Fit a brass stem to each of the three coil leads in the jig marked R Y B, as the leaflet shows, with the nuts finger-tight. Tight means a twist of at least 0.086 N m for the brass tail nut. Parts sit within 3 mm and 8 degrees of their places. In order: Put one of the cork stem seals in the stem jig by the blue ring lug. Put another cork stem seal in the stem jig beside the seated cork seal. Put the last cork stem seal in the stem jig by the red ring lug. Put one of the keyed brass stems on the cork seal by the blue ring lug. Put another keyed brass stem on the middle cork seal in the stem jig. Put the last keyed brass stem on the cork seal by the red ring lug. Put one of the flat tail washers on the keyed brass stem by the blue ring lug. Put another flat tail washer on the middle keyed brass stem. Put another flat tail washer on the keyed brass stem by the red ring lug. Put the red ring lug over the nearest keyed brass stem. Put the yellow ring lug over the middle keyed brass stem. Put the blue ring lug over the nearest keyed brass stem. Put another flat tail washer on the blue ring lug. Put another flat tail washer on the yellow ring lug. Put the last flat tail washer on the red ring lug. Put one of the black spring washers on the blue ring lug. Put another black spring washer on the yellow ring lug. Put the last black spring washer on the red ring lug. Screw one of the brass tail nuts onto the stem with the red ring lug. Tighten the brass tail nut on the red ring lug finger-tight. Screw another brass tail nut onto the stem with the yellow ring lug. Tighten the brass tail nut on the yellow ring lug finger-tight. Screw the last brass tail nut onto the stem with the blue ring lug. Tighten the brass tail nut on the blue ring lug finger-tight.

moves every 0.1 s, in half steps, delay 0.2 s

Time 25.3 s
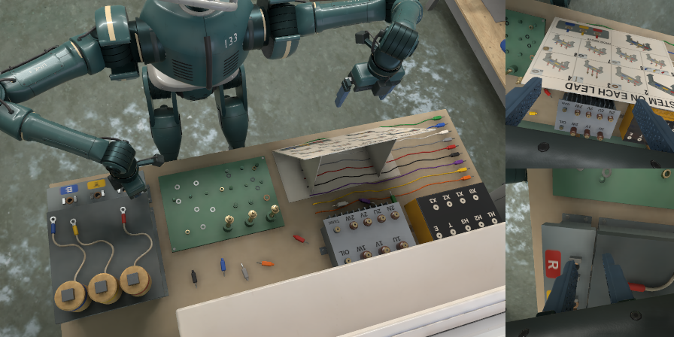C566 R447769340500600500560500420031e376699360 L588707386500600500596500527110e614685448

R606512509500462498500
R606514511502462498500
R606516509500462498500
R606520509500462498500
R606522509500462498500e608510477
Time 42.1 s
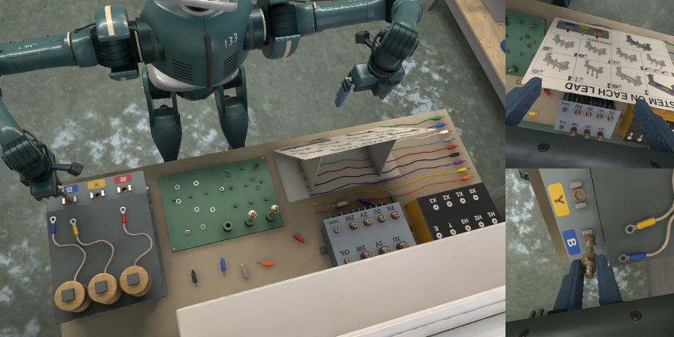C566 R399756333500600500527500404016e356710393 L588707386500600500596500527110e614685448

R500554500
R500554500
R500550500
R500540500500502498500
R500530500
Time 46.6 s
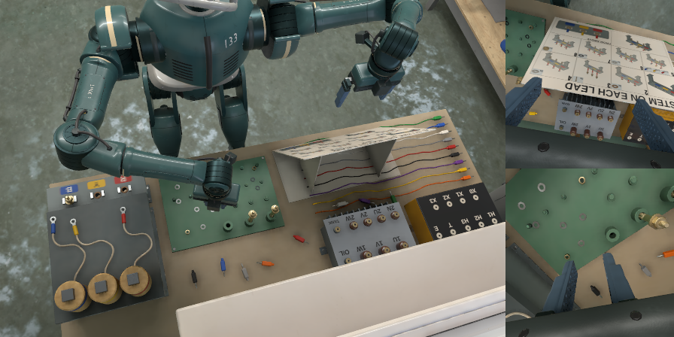C566 R504762329500600501600501490032e431698339 L588707386500600500596500527110e614685448

R584530495500472498500
R560532496498482498500
R530530495498490498500
R510526497
R502514498
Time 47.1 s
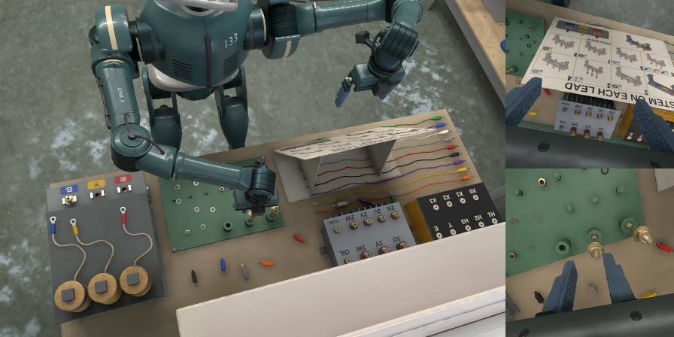C566 R528768329500600501599500517032e455703342 L588707386500600500596500527110e614685448

R500504498500500500500
hold
hold
R498512500
R498524500
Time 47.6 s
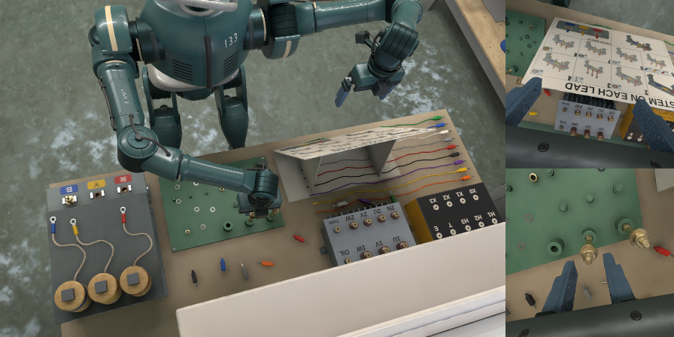C566 R529772328500600500598500519032e456705342 L588707386500600500596500527110e614685448

R498528500
R500524498
R500520500
R500516500
R500510500
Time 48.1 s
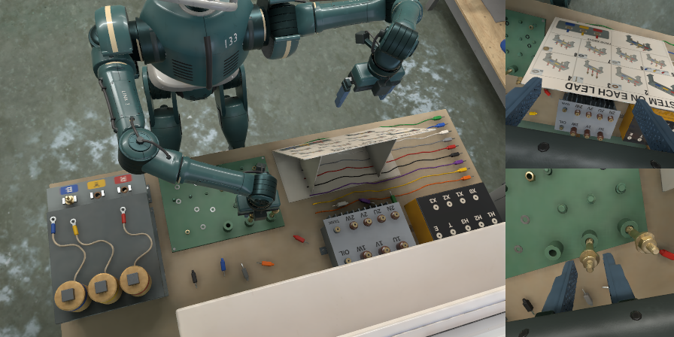C566 R529777328500600500598500519032e457708342 L588707386500600500596500527110e614685448

hold
hold
R500500500500500500477
hold
hold
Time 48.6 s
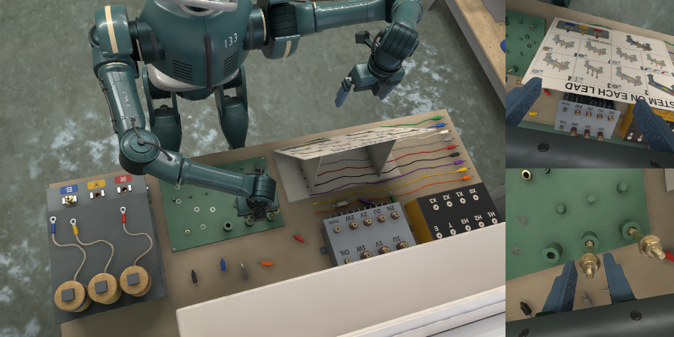C566 R529779328500600500598500519032e457709342 L588707386500600500596500527110e614685448

hold
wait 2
R500498500
R500482500
R498464500
R492448501
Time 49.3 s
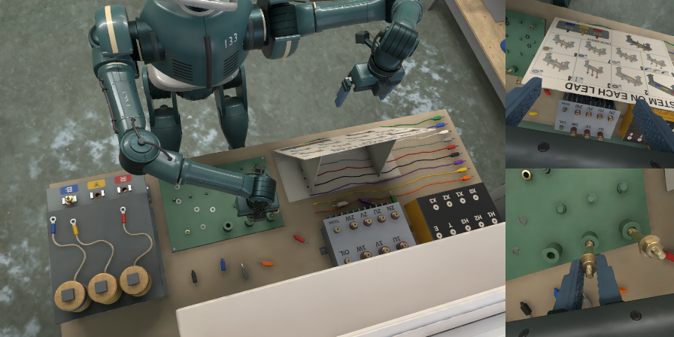C566 R529779328500600500598500519016e457709342 L588707386500600500596500527110e614685448

R482442502500502500500
R458442502500504502500
R432446505500508502500
R414452507500510500500
R406456508500510500500
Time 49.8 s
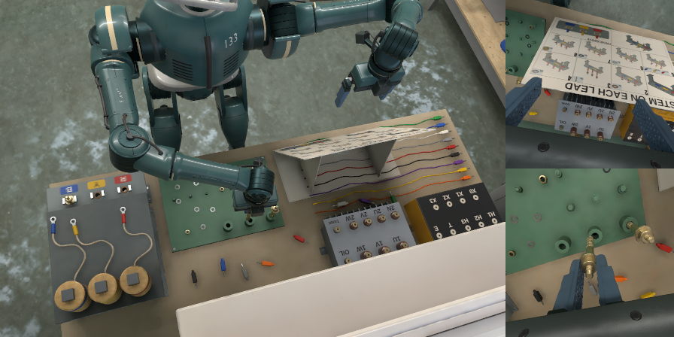C566 R522765329500600500599500517016e447700340 L588707386500600500596500527110e614685448

R402462508502512502500
R401466510502512502500
R399470510500512502500e399476512
R396472509500512500500e400476520
R396474509500512500500e400486526
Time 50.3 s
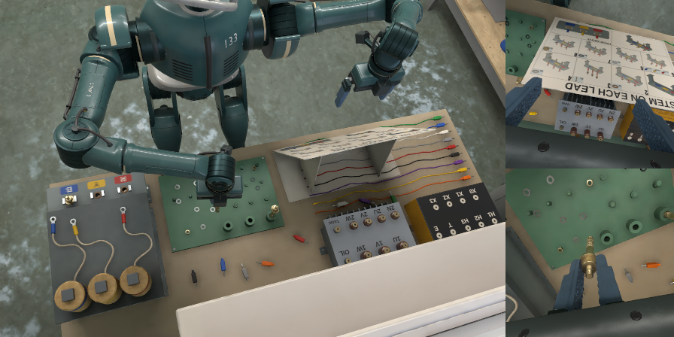C566 R500755331500600500600500508016e426695339 L588707386500600500596500527110e614685448

R396478509502510502500
R396478509502512502500
R396480509500512502500
R396482509500512502500
R396484509500512500500
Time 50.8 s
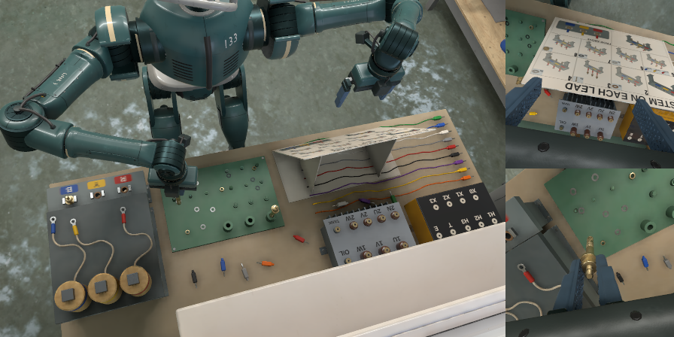C566 R470748333500600500600500496016e394692349 L588707386500600500596500527110e614685448

R394486509500512500500e414512565
R394488509500512502500
R394492509500512502500
R396496509500512502500
R400502508500512500500
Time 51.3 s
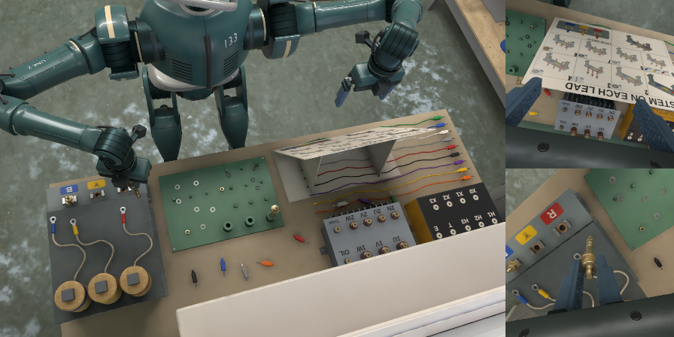C566 R445744336500600500599500486016e375695363 L588707386500600500596500527110e614685448

R408510507500510500500
R428520505502508502500
R450528503
R474530503500502502500
R492526501
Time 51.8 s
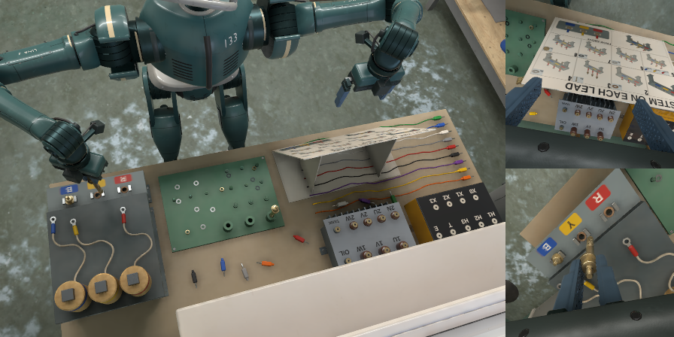C566 R420746338500600500597500476016e361704381 L588707386500600500596500527110e614685448

R500514500
hold
hold
R502506500500502498500
R502512500
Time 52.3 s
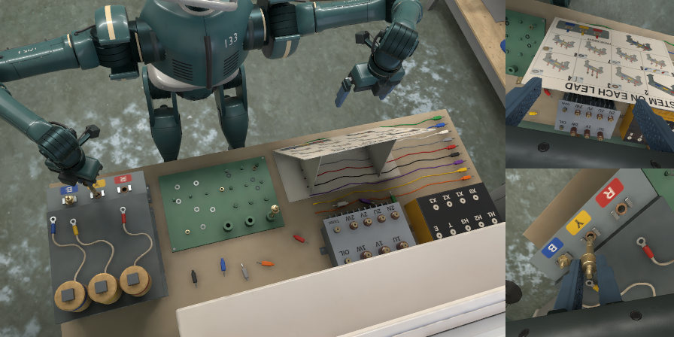C566 R417751338499600500597501476016e359706384 L588707386500600500596500527110e614685448

R502516500
R502514500
R500514500
R500516500
R500526500
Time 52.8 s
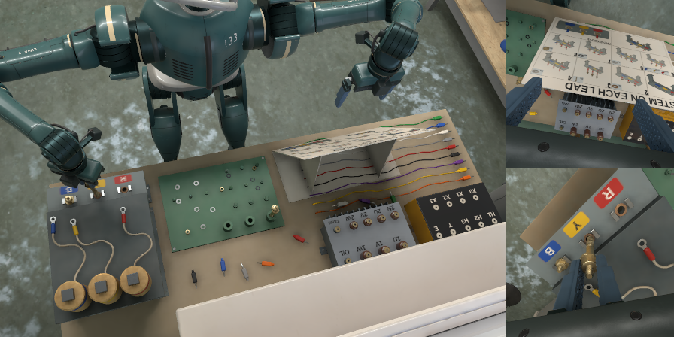C566 R417755338500600500597500475016e359707384 L588707386500600500596500527110e614685448

R500536500
R500548500
R500554500
R500554500
R500550498
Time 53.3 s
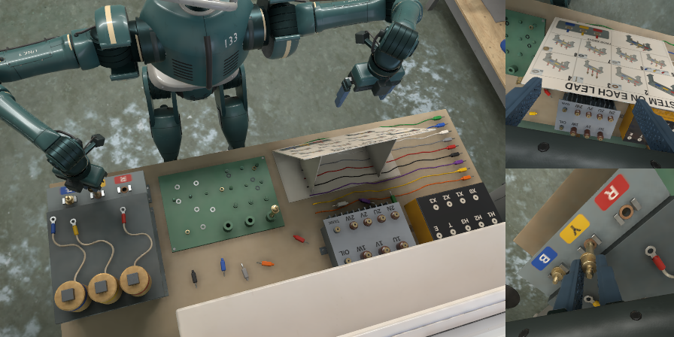C566 R417764338500600500597500475016e359708385 L588707386500600500596500527110e614685448

R500540500
R500528500
R500520500
R500516500
R500512500
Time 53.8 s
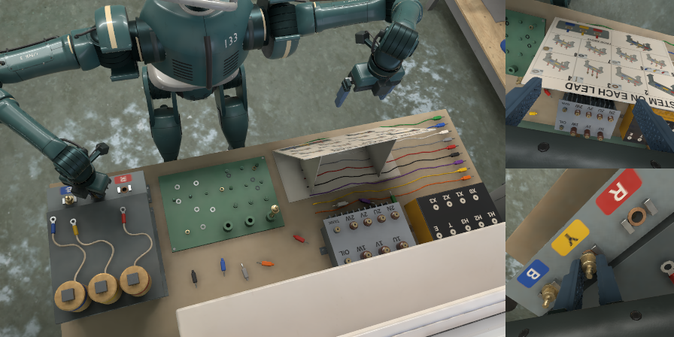C566 R417775338500600500597500475016e359709384 L588707386500600500596500527110e614685448

R500508500
R500504500
hold
hold
R500500500
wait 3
R500500500500500500510
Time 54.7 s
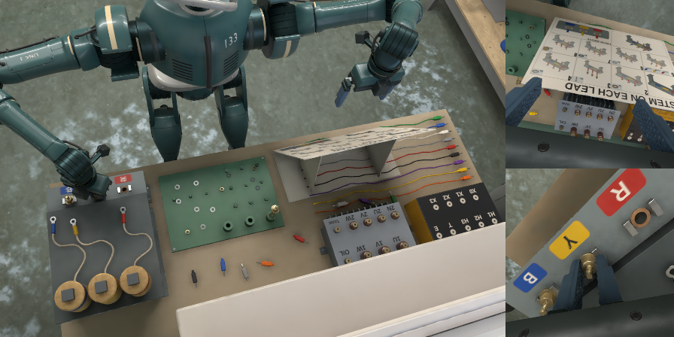C566 R417777338500600500597500475016e359710384 L588707386500600500596500527110e614685448

R500500500500500500509
hold
hold
R500494500
R500478500
R508464499500502500500
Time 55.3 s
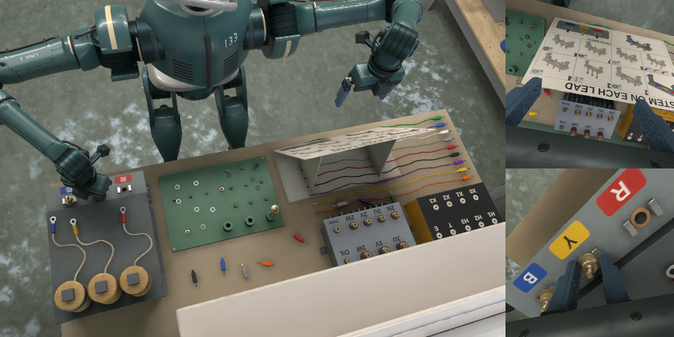C566 R417777338500600500597500475025e359710384 L588707386500600500596500527110e614685448

R524456498500506500500
R546456497500510500507
R574460496500518500500
R596468498502522500500
R608476497502524500500e561474411
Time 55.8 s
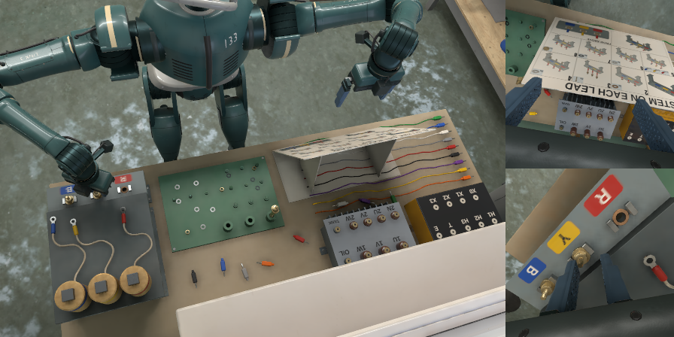C566 R422768337500600500596500471032e361708380 L588707386500600500596500527110e614685448

R608482497500526500500
R608484495500526500500
R610488497500526500500
R610492497500526500500
R610494497500526498500e597480442
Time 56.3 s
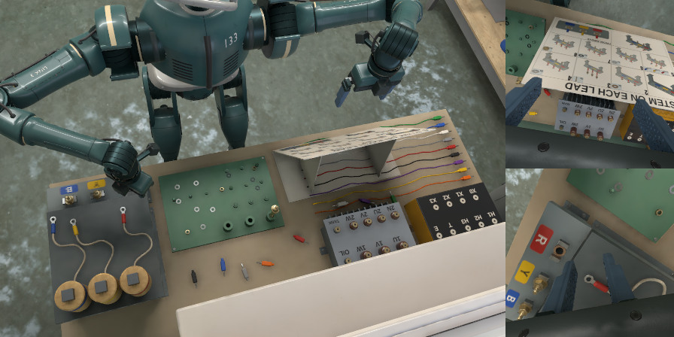C566 R453761336500600500586501448032e383702354 L588707386500600500596500527110e614685448

R612494494500526498500
R610496495500526500500
R610500497500526500500
R610500497500526498500
R610500495498524498500
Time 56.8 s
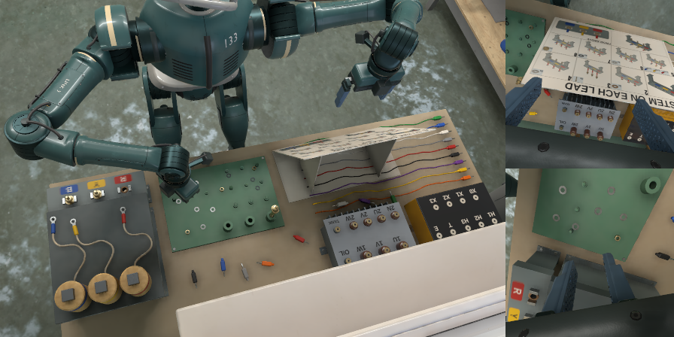C566 R479760335499600500572501431032e406698343 L588707386500600500596500527110e614685448

R612502494498524498500
R610506495500526498500
R610508495500526500500
R610512495500526500500
R610516495498526498500
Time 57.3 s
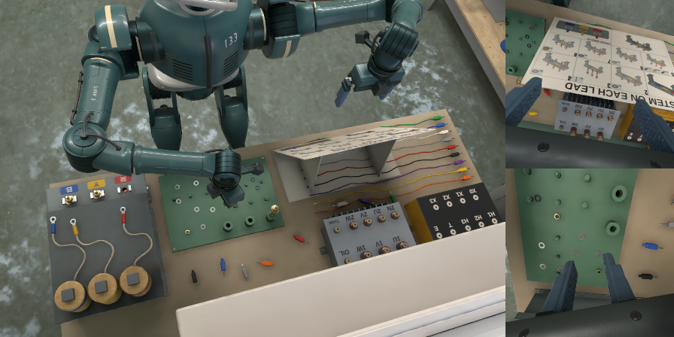C566 R509760334500600500554500416032e435699339 L588707386500600500596500527110e614685448

R608520495498524498500
R598524494498522498500
R582530494500520500500
R560532494500514500500
R532532495498506498500
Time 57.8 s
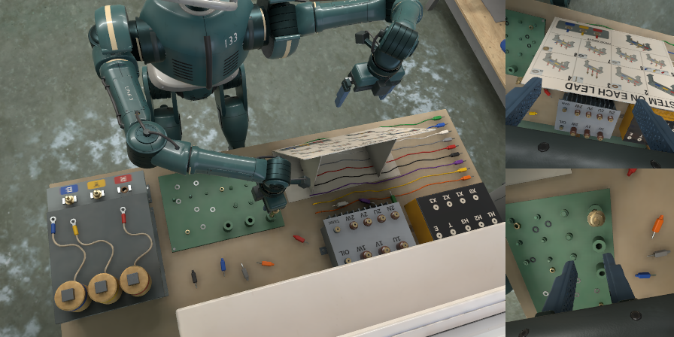C566 R540766334500600501532501405032e469705348 L588707386500600500596500527110e614685448

R512526495
R500514496
hold
hold
hold
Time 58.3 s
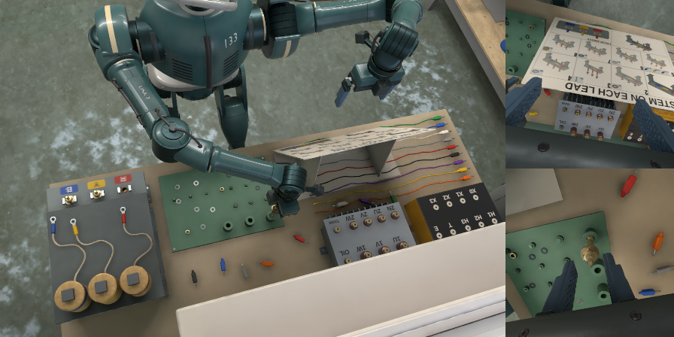C566 R546772333500600500528500404032e474709351 L588707386500600500596500527110e614685448

R500510500
R500522500500502500500
R498528500
R498526498
R500520498
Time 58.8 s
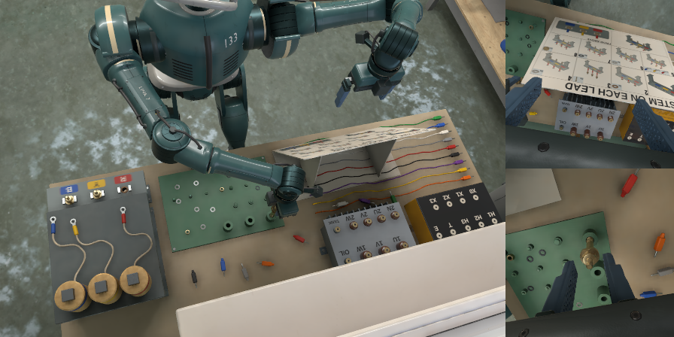C566 R546775333500600500527500404032e474710351 L588707386500600500596500527110e614685448

R502514500
R500510500
hold
hold
R500500500500500500477
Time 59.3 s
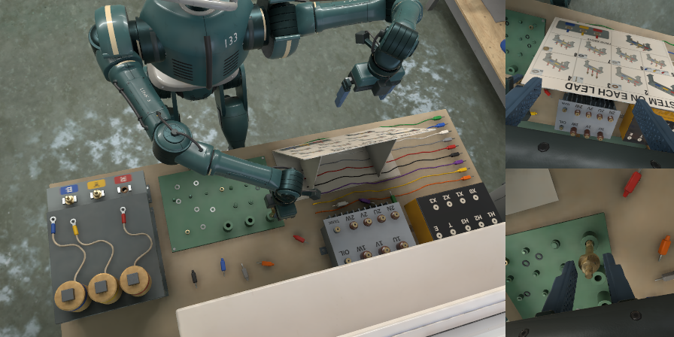C566 R546779333500600500527500404032e474713351 L588707386500600500596500527110e614685448

hold
hold
hold
hold
hold
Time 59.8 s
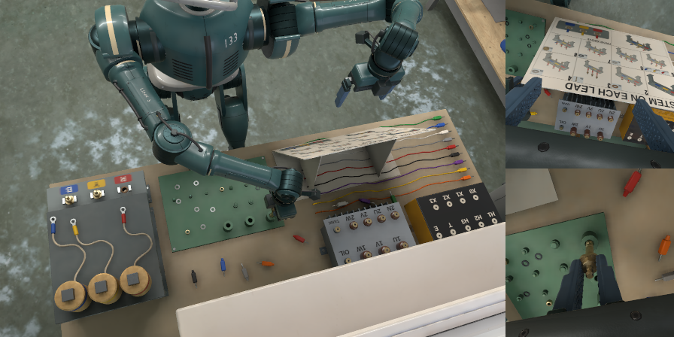C566 R546779333500600500527500404017e474713351 L588707386500600500596500527110e614685448

R500498500
R500482500
R498462500
R490444501
R478438502
R448440503
R422446506e420452462
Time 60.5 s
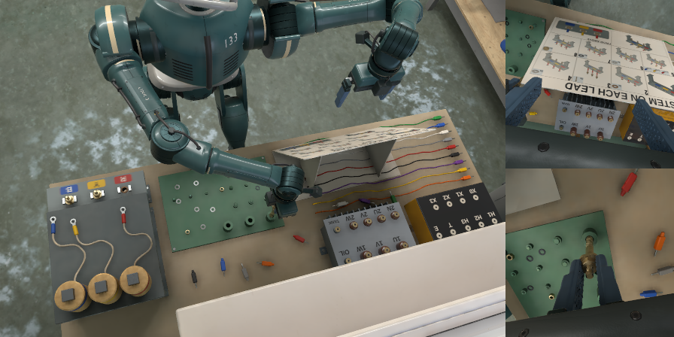C566 R545772333501600500527499404017e472709350 L588707386500600500596500527110e614685448

R404454508e404454464
R397460511e392468469
R393464511e395474477
R390468509
R390474509
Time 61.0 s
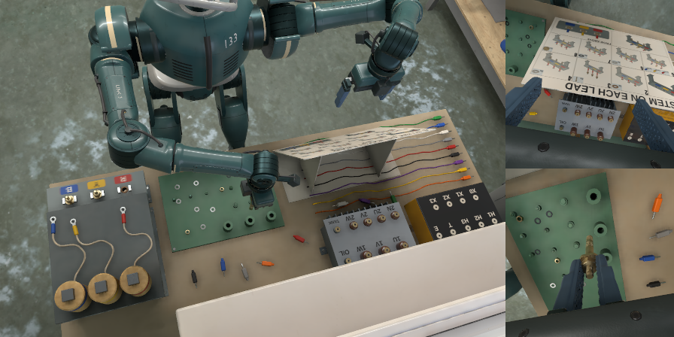C566 R525759335501600499527499404016e450698341 L588707386500600500596500527110e614685448

R391476511
R391476511
R388478510
R388482510
R388484510
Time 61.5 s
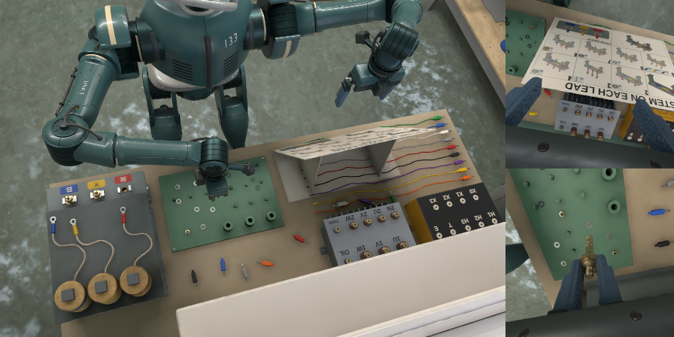C566 R496751337501600500527499404016e421693340 L588707386500600500596500527110e614685448

R388484510e396498543
R388486510
R388490510500500502500
R388492510
R392496509
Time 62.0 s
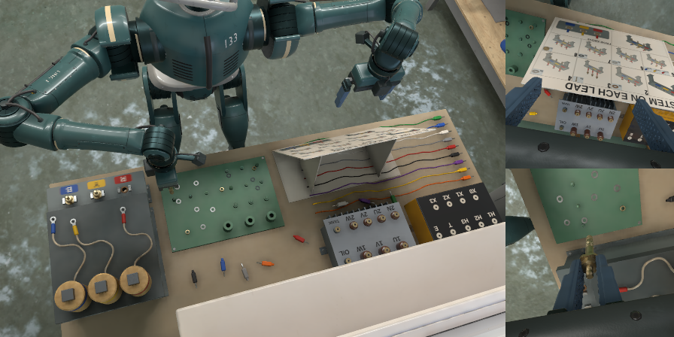C566 R467747340501600500527500404016e392693350 L588707386500600500596500527110e614685448

R399502510
R416510507
R438516504
R466524503
R488526501
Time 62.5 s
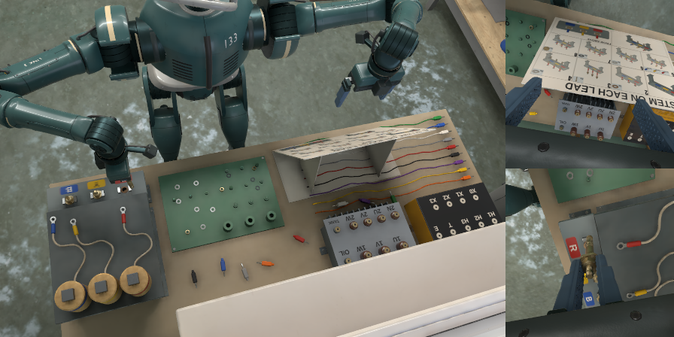C566 R440747343501600500527500404016e370700368 L588707386500600500596500527110e614685448

R498516500
hold
hold
R500506498
R500514498
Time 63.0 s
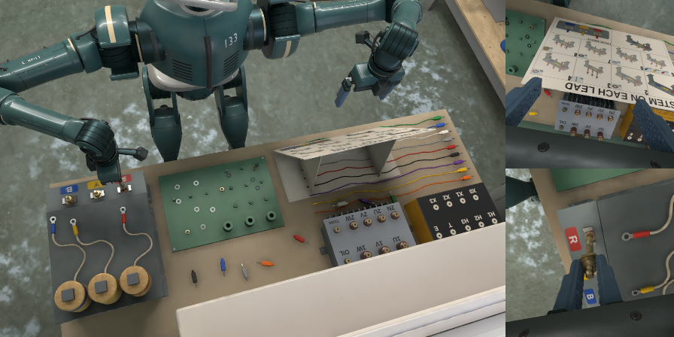C566 R435751343500600500527500404016e366703372 L588707386500600500596500527110e614685448

R500516498
R500514500
R500514500
R500516500
R500524500e498498502
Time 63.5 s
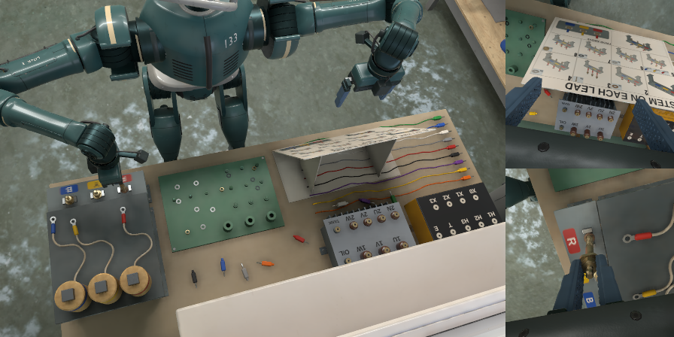C566 R435755343500600500527500404016e366704372 L588707386500600500596500527110e614685448

R500536500
R500546500
R500556502
R502556500
R502550500
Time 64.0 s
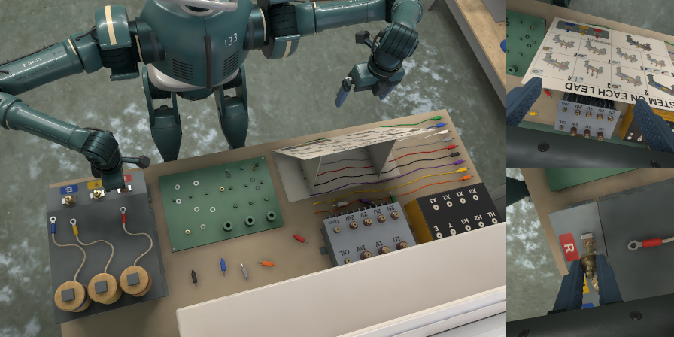C566 R435764343500600500527500404016e366705372 L588707386500600500596500527110e614685448

R500538500
R500528500
R500522500
R500516500
R500510500
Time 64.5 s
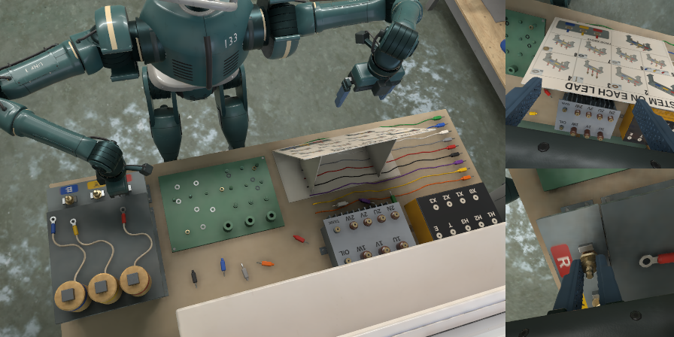C566 R435775343500600500527500404016e367708370 L588707386500600500596500527110e614685448

R500508500
hold
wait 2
R500500500
hold
hold
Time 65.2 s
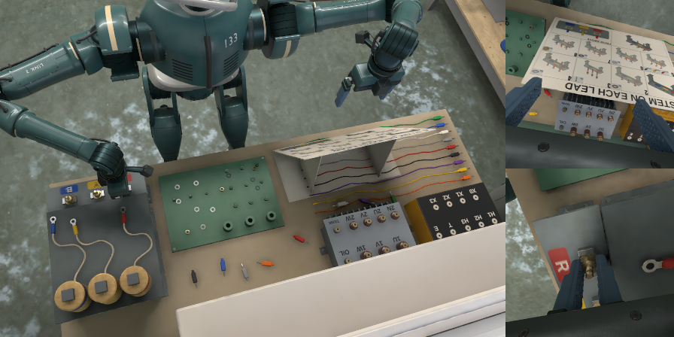C566 R435777343500600500527500404016e367709370 L588707386500600500596500527110e614685448

hold
R500500500500500500510
R500500500500500500509
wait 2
R500494500
R500480500
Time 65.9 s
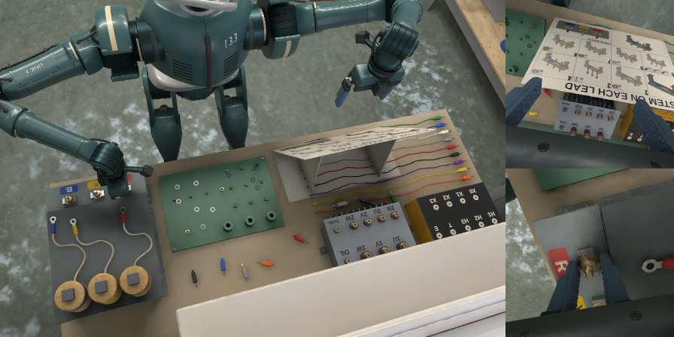C566 R435777343500600500527500404025e367709370 L588707386500600500596500527110e614685448

R504464502500496500500
R513456505500488500500
R525462509500470500500
R546480515500446500500
R565506523500426500500
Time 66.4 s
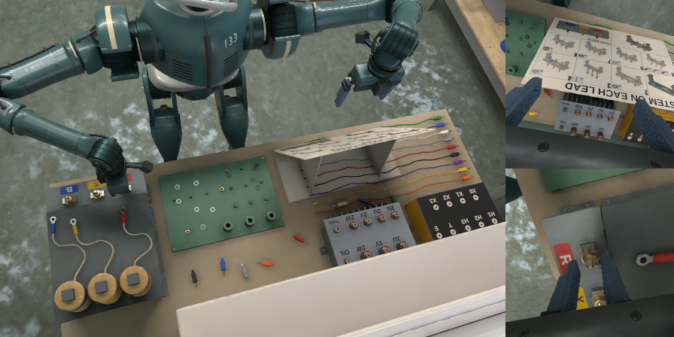C566 R436771343500600500531500405025e367707370 L588707386500600500596500527110e614685448

R579530528500410500500e561500433
R583548530502404500500e575506428
R581560530502408498500e580518433
R575570528500416498500e579526444
R567576525500424498500
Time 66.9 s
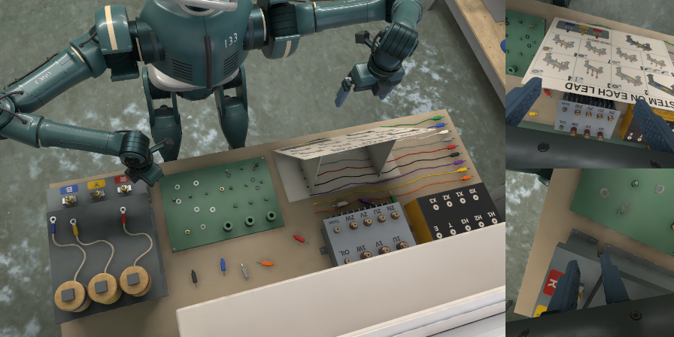C566 R454774349499600500584501446025e381707356 L588707386500600500596500527110e614685448

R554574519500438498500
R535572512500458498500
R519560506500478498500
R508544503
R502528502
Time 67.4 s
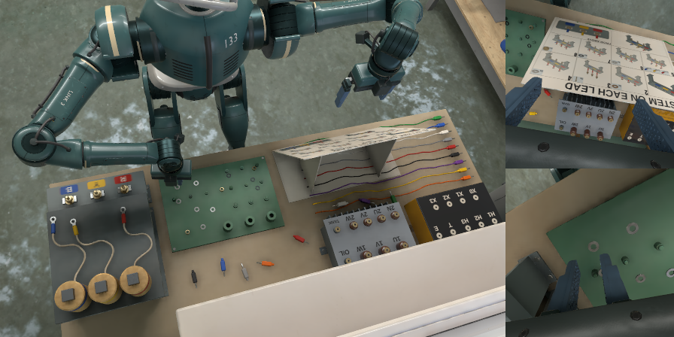C566 R470795355500600500600500508025e400717344 L588707386500600500596500527110e614685448

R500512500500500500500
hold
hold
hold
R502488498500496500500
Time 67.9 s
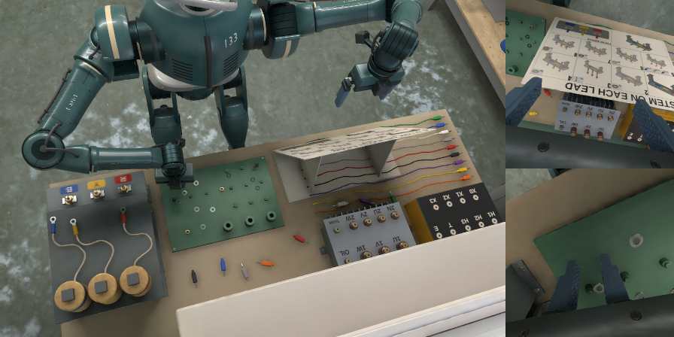C566 R471800355500600500599500510025e401720344 L588707386500600500596500527110e614685448

R507480493500490500500
R515480488500482500500
R520490484500474500500
R524502481500472500500
R522510484500474500500
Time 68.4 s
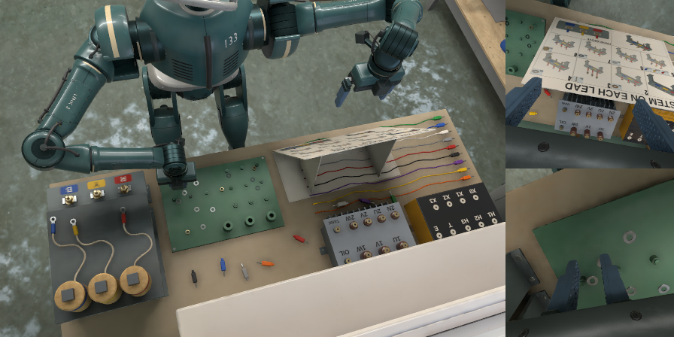C566 R473797354500600500598500520025e402718344 L588707386500600500596500527110e614685448

R513516491500482500500
R506516495
R502510500
R500504500
hold
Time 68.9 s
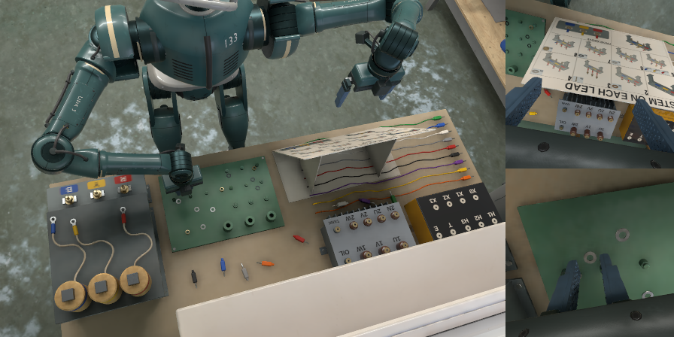C566 R476799351500600500594500535025e407718342 L588707386500600500596500527110e614685448

hold
R500508500
R502518500
R502520502
R500516502e504500498
R498510500
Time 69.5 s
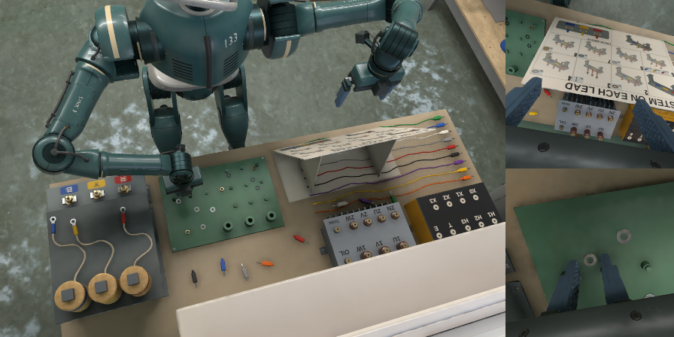C566 R476802351500600500594500535025e407720342 L588707386500600500596500527110e614685448

R500504498
hold
R500502500500500500487
hold
hold
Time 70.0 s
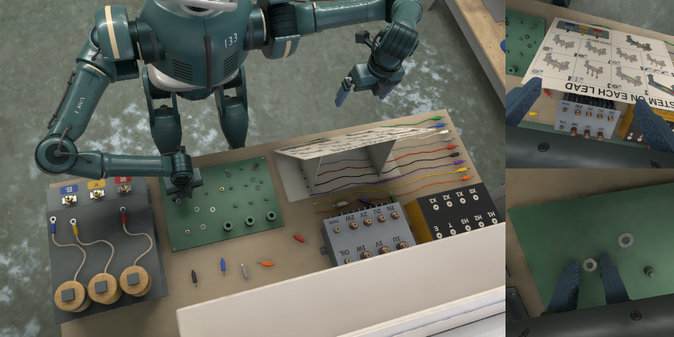C566 R476804351500600500594500535025e408720342 L588707386500600500596500527110e614685448

hold
R500492500
R498474500500500498496
R492448497
R481424496500500500500
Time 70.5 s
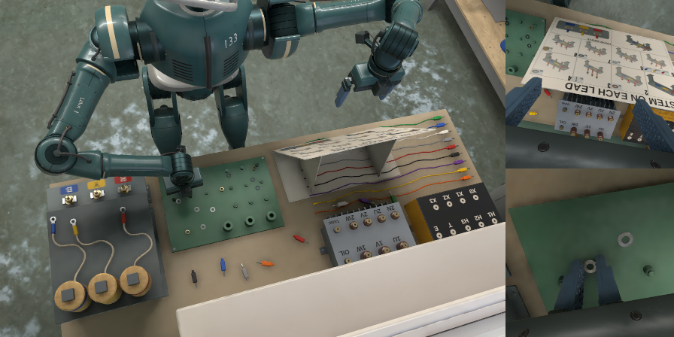C566 R476803351500600500594500535015e408720342 L588707386500600500596500527110e614685448

R467412493
R451412489
R432418485500502502500
R422426482
R416438481500502500500
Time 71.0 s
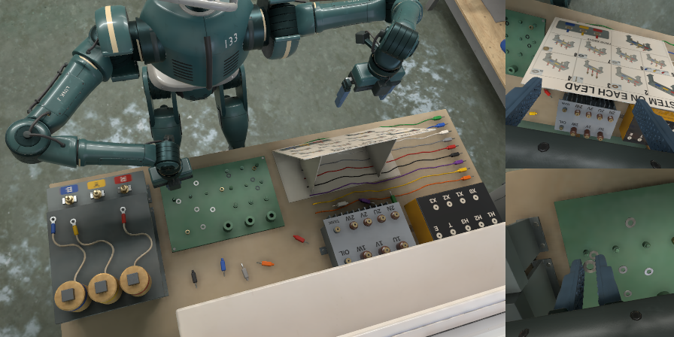C566 R468782349501600500594499535015e397709345 L588707386500600500596500527110e614685448

R407446477500502500500
R403452478500504502500
R399460476e426496580
R399468476500504502500e436500581
R397474474
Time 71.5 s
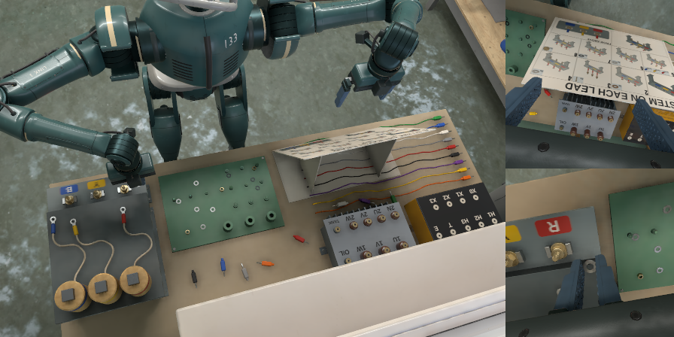C566 R444766344501600500595500532015e374704362 L588707386500600500596500527110e614685448

R393480475500504502500
R393488475
R395498475
R399508476500504500500
R416520481
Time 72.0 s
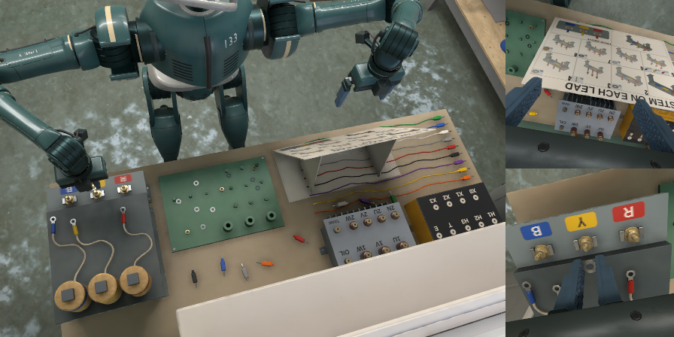C566 R416761337501600500595499530015e359707384 L588707386500600500596500527110e614685448

R440534486
R465540490
R485536495
R498522500
R500510500
